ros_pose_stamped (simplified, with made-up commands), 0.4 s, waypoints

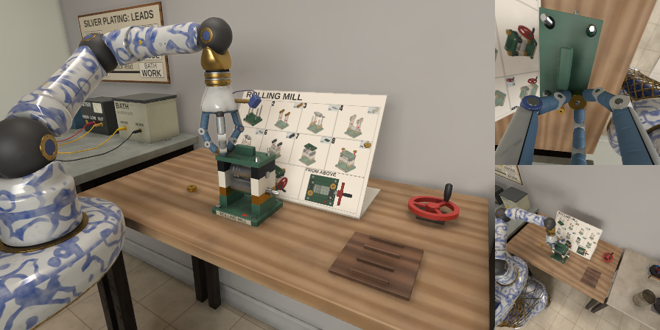R 406 -184 163, 0 0 -100, -93 36 0, 20, tips 0 -19 146, 17 7 145, -14 11 145. Base. Camera -169 -658 383, 77 54 -33, 56 -83 -4
pose: {position: {x: 0.4060, y: -0.1845, z: 0.1634}, orientation: {x: 0.565, y: -0.825, z: -0.001, w: 0.000}}
gripper: {position: 0.0205}
thumb: {thumb_x: 0.0000, thumb_y: -0.0186, thumb_z: 0.1455}
index: {index_x: 0.0171, index_y: 0.0069, index_z: 0.1454}
middle: {middle_x: -0.0136, middle_y: 0.0113, middle_z: 0.1447}
base: {forward: 0.0000, left: 0.0000, turn_left: 0.000}

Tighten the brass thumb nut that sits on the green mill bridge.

pose: {position: {x: 0.4050, y: -0.1863, z: 0.1653}, orientation: {x: 0.561, y: -0.828, z: -0.001, w: 0.001}}
gripper: {position: 0.0000}
thumb: {thumb_x: 0.0000, thumb_y: -0.0106, thumb_z: 0.1415}
index: {index_x: 0.0060, index_y: 0.0021, index_z: 0.1389}
middle: {middle_x: -0.0047, middle_y: 0.0042, middle_z: 0.1387}
base: {forward: -0.0001, left: 0.0000, turn_left: 0.000}
